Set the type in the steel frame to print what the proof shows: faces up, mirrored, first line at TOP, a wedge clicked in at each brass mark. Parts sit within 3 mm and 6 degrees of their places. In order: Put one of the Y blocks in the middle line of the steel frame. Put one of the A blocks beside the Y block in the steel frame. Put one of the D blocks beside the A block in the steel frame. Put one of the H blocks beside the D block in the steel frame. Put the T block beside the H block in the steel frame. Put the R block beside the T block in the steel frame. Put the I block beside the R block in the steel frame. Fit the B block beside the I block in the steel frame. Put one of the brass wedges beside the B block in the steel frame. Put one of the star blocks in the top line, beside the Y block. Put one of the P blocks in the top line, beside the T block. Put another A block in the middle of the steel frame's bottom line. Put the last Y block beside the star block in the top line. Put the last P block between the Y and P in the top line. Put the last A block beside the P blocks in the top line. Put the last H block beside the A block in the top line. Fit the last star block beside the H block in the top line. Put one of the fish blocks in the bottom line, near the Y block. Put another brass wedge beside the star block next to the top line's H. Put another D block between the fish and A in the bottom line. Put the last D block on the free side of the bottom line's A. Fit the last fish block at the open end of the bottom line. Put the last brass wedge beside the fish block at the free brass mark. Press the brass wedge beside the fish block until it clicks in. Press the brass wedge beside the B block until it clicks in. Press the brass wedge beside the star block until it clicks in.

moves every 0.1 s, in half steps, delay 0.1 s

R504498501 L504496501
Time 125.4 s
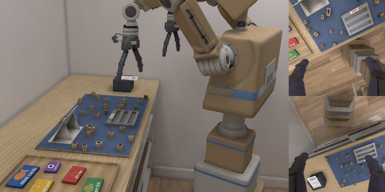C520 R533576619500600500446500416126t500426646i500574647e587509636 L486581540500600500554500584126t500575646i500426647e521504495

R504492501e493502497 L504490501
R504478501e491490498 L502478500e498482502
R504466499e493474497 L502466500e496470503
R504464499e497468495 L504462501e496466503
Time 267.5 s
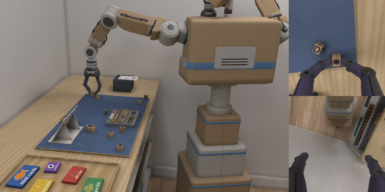C520 R594568707500600500401500489126t500426646i500574647e643497671 L429645666500600500403500525016t500516646i500483646e461536634

L521464471t500491497
L536464443500498500500
L552472418500496500500e508454431
L568482397500496500500e518446434
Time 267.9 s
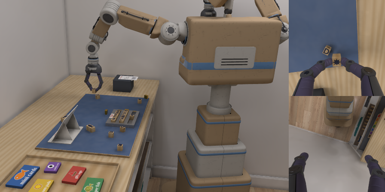C520 R594568707500600500401500489126t500426646i500574647e643497671 L434639657500600500403499524015t500516646i500484646e462528622

L576490384499494498500e524446440
L577496383499494498500
L578500380499494498500
L576500382499494498500
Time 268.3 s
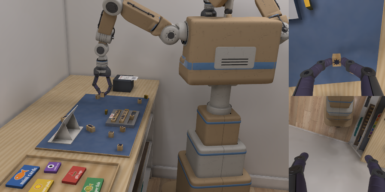C520 R594568706500600500401500489126t500426646i500574647e643497671 L450638632499600501402499520015t500516646i500484646e468516609

L573502384499496498500
L568502394499496498500
L559500410499496498500
L542498434
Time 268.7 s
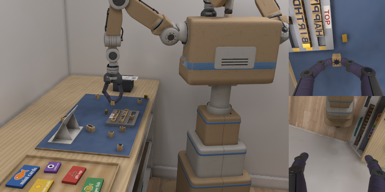C520 R594568706500600500401500489126t500426646i500574647e643497671 L467639606500600501401500516015t500516646i500484646e473512600

L526498460
L512496479499498498500
L504496492
hold
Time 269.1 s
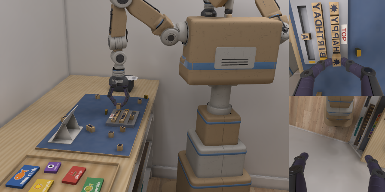C520 R594568707500600500401500489126t500426646i500574647e643497671 L470639601500600500401500515015t500516646i500484646e474512598

hold
hold
L502500499
L500504500
L500506500
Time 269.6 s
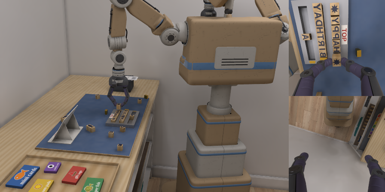C520 R594568706500600500401500489126t500426646i500574647e643497671 L470639601501600500401501515015t500516646i500484646e473513598

L502506499
L503506498
L503506498
L502506499
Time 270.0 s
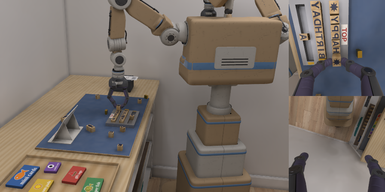C520 R594568706500600500401500489126t500426646i500574647e643497671 L470641601501600500401501515015t500516646i500484646e472515598

L502508499
L503508498
L502506499
L502506499
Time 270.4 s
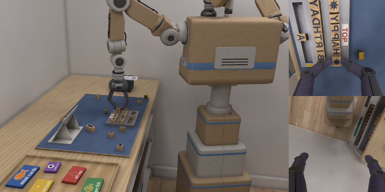C520 R594568707500600500401500489126t500426646i500574647e643497671 L470643601501600500401501515015t500516646i500484646e470517598

L502506499
L501502494
L500498490
L502498489
